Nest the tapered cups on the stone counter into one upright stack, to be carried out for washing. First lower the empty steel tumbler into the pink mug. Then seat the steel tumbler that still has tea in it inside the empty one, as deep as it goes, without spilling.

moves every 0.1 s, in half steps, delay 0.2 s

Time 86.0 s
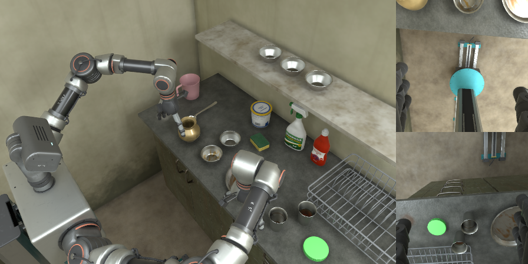C545 R519742399500600500441500581126t500425645i523574647m500574647r477574647e485696324 L453742507500600500559500419126t500576645i523426647m500426647r477426647e373682531

hold
B502500497
B506500488
B512500477
B519500465
B526501455
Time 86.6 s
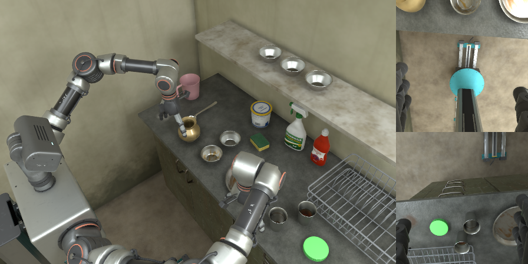C545 R520741395500600500444500583126t500425645i523574647m500574647r477574647e485696321 L458742505500600500556500417126t500576645i523426647m500426647r477426647e380682532

B531502446
B535504438
B539506431
B542508427
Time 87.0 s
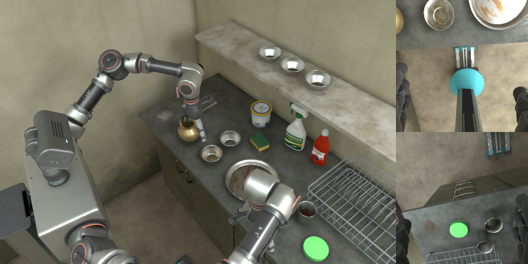C545 R528742376500600500458500591126t500425645i523574647m500574647r477574647e481696308 L484743495500600500542500409126t500576645i523426647m500426647r477426647e410682534

B543511424
B543513422
B542516423
B539518426
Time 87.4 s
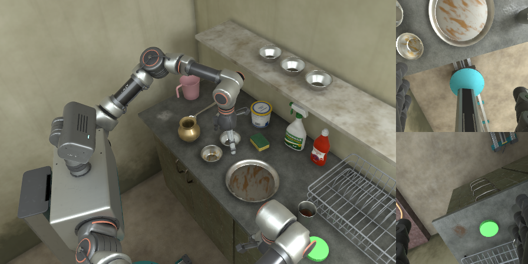C545 R532742350500600500480500598126t500425645i523574647m500574647r477574647e470696295 L517743476500600500520500402126t500576645i523426647m500426647r477426647e454682531

B536519430
B532519435
B527518443
B521516452
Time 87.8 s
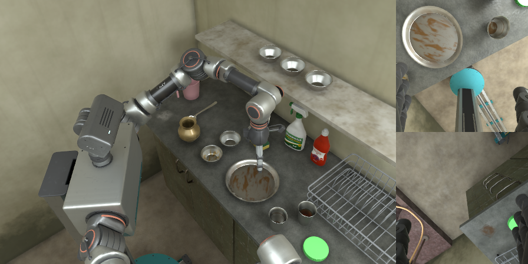C545 R528742330500600500502500600126t500425645i523574647m500574647r477574647e456696289 L540743456500600500499500400126t500576645i523426647m500426647r477426647e490682523

B516513462
B511510472
B507506483
hold
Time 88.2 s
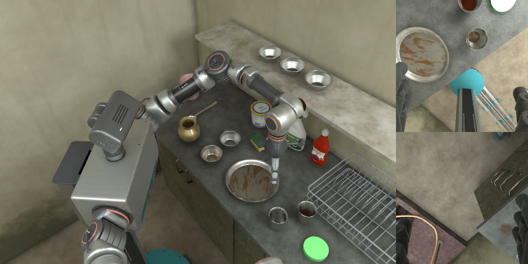C545 R522742320500600500514500599126t500425645i523574647m500574647r477574647e446696289 L550743444500600500486500401126t500576645i523426647m500426647r477426647e508682516

hold
hold
hold
hold
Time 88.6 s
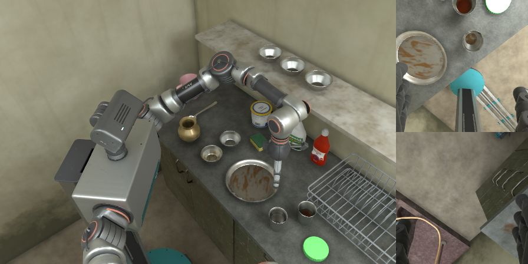C545 R521742319500600500515500599126t500425645i523574647m500574647r477574647e445696289 L550742442500600500485500401126t500576645i523426647m500426647r477426647e510682515

hold
L501510496501492501500t500499500i500501500m500501500r500501500
L501520493501484501500t500493500i500507500m500507500r500507500
L501528490500474503500t500488500i500512500m500512500r500512500
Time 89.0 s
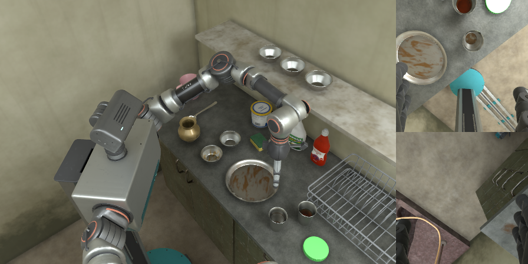C545 R521742319500600500515500599126t500425645i523574647m500574647r477574647e445696289 L550743442500600500488500401126t500576645i523426647m500426647r477426647e510682515

L500532489501468504500t500489500i500511500m500511500r500511500
L501532487501466504500t500490500i500511500m500511500r500511500
L503530489503464503500t500493500i500511500m500511500r500511500
L503528489503464503500t500494500i500511500m500511500r500511500
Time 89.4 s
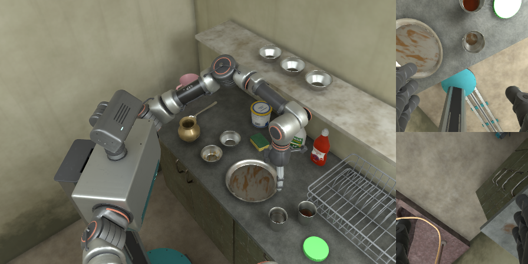C545 R521742319500600500515500599126t500425645i523574647m500574647r477574647e445696289 L551750440497600501510501400106t500563645i523439647m500439647r477439647e512684512

L501528490501464504500t500494500i500511500m500511500r500511500
L500528492501466504500t500493500i500511500m500511500r500511500
L500526492501466504500t500492499i500511500m500511500r500511500
L501524490501464504500t500491499i500511500m500511500r500511500e503502483
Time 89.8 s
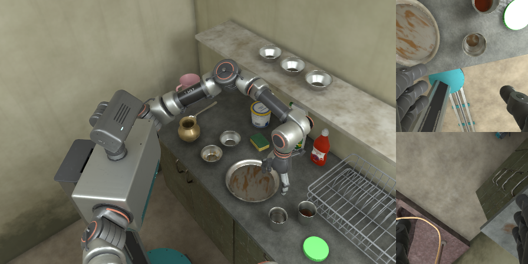C545 R521742319500600500515500599126t500425645i523574647m500574647r477574647e445696289 L551756438493600501536504407087t500557646i523452647m500452647r477452647e514687509

L503524492503464503500t500491500i500512500m500512500r500512500e503502483
L501524490503466503500t500490500i500512500m500512500r500512500
L501524490501466504500t500490500i500512500m500512500r500512500
L501524493501464504500t500490500i500511500m500511500r500511500
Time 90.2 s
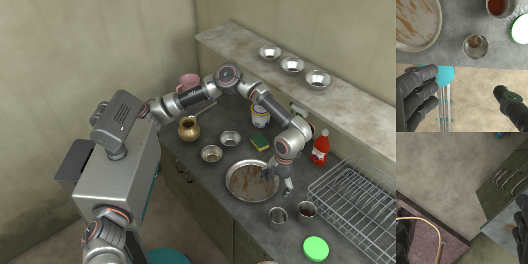C545 R521742319500600500515500599126t500425645i523574647m500574647r477574647e445696289 L551761435490600501560507420064t500548645i523466647m500466647r477466647e515688505

L501522493501464504500t500489500i500506500m500506500r500506500
L501522493501466504500t500488500i500504500m500504500r500504500
L501524493501466504500t500488500e510526499
L501524493503466503500t500497499i500503499m500503499r500503499e510526499
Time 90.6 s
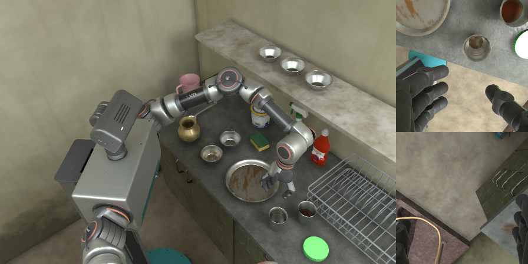C545 R521742319500600500515500599126t500425645i523574647m500574647r477574647e445696289 L551766434487599499579510439043t500536645i523475647m500475647r477475647e516691503

L501522493503464503500t500487496i500508498m500508498r500508498
L501522493501464504500t500495500i500500499m500500499r500500499
L501522493501466504500t500491498i500503499m500503499r500503499
L500522494501466504500t500483495i500507498m500507498r500507498
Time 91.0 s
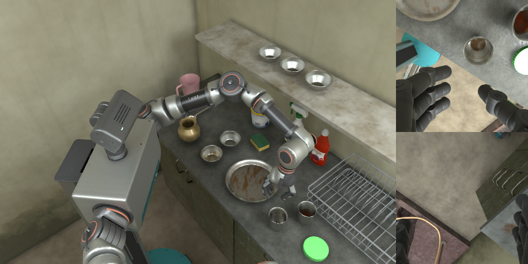C545 R521742319500600500515500599126t500425645i523574647m500574647r477574647e445696289 L552771432484599497592513463028t500526644i523480646m500480646r477480646e518696503

L500524494501464504500t500500501i500497501m500497501r500497501e507520501
L500524494501464504500t500504502e508524503
L501524493501464504500e507522501
L501526493503466503500
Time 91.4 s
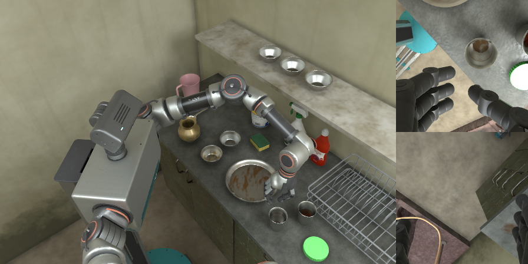C545 R521742319500600500515500599126t500425645i523574647m500574647r477574647e445696289 L552777431482598494598517489023t500520643i523479646m500479646r477479646e519699503

L500526494503466503500i500499500m500499500r500499500
L500526494501466504500
L501526496501464504500
L501526496501464504500e506520503
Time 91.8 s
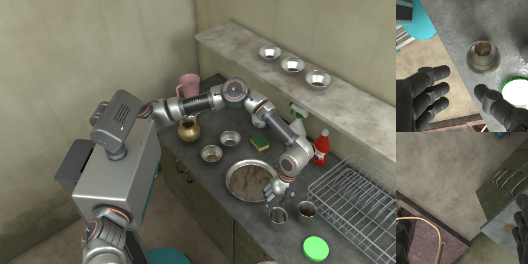C545 R521742319500600500515500599126t500425645i523574647m500574647r477574647e445696289 L552782429481598491597520515030t500525645i523477646m500477646r477477646e520703502

L501528496501466504500e506528508
L501530496501466504500e506526506
L500532494501464504500
L499534496503464503500
